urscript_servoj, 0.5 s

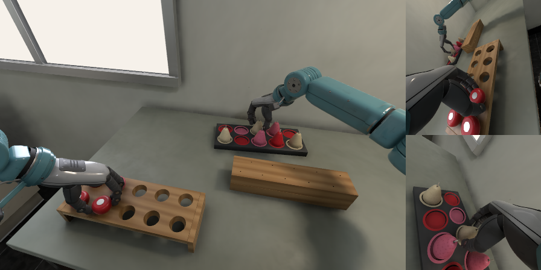R joints 86 50 -67 70 74 -59 5, 677 -367 50, 0 0 -100, 98 21 0, 40, tips 15 18 124, 21 72 125, 4 73 125. L joints 71 43 -52 112 84 -76 -16, 483 121 66, 0 0 -100, -27 96 0, 36, tips 15 -19 125, 24 -70 126, 7 -70 126. Torso joints 215. Base. Head -16 38. Camera 191 -24 441, 76 -22 -61, -28 -96 0
servoj([1.5009, 0.8783, -1.1756, 1.2134, 1.2854, -1.0249, 0.0942]) # right
rq_move(149) # right
set_thumb([0.015, 0.018, 0.124]) # right
set_index([0.021, 0.072, 0.125]) # right
set_middle([0.004, 0.073, 0.125]) # right
servoj([1.2320, 0.7586, -0.9006, 1.9520, 1.4603, -1.3279, -0.2766]) # left
rq_move(160) # left
set_thumb([0.015, -0.019, 0.125]) # left
set_index([0.024, -0.070, 0.126]) # left
set_middle([0.007, -0.070, 0.126]) # left
set_torso([0.215])
set_base([0.000, 0.000, 0.0000])
set_head([-0.2806, 0.6617])

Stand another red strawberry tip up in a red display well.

servoj([1.6920, 0.8455, -1.1394, 1.1301, 1.4084, -1.2553, 0.1211]) # right
rq_move(77) # right
set_thumb([0.015, 0.006, 0.124]) # right
set_index([0.021, 0.087, 0.125]) # right
set_middle([0.004, 0.088, 0.125]) # right
servoj([1.3364, 0.7354, -0.8616, 1.9406, 1.5317, -1.4179, -0.2273]) # left
rq_move(205) # left
set_thumb([0.017, -0.037, 0.121]) # left
set_index([0.023, -0.062, 0.124]) # left
set_middle([0.007, -0.063, 0.123]) # left
set_base([0.000, 0.000, 0.0001])
set_head([-0.2829, 0.6599])
